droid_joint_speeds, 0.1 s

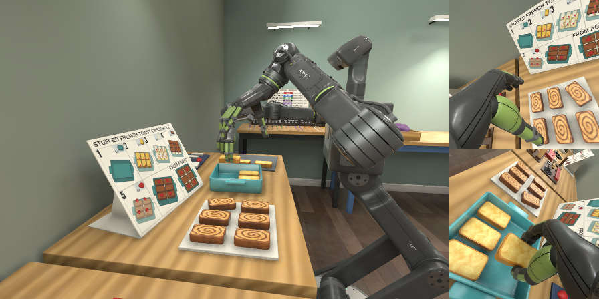R joints 92 21 -89 75 118 -67 -49, 498 15 969, -1 -1 -100, -16 99 -1, 43, tips 15 16 125, 24 74 126, 6 74 126, -9 41 65, -21 39 58. L joints 108 83 -64 128 83 -109 63, 352 371 1139, 1 0 -100, -91 -42 -1, 96, tips 15 12 123, 21 -106 124, 4 -106 125, -13 -107 122, -28 -104 102. Torso joints 387. Base. Camera 209 1006 1247, 29 -93 -23, -95 -30 0

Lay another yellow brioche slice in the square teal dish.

[-0.08, -0.46, -0.05, -0.34, -0.04, 0.13, 0.02, 0.59, 0.000, 0.000, 0.000, 0.000, 0.000, 0.000, 0.000, 0.000, 0.000, 0.000, 0.000, 0.000, 0.000, 0.000, 0.000, 0.00, -0.01, 0.00, 0.01, 0.00, 0.00, 0.02, 0.00, 0.000, 0.000, 0.000, 0.000, 0.000, 0.000, 0.000, 0.000, 0.000, 0.000, 0.000, 0.000, 0.000, 0.000, 0.000, 0.003, 0.000, 0.000, 0.00]
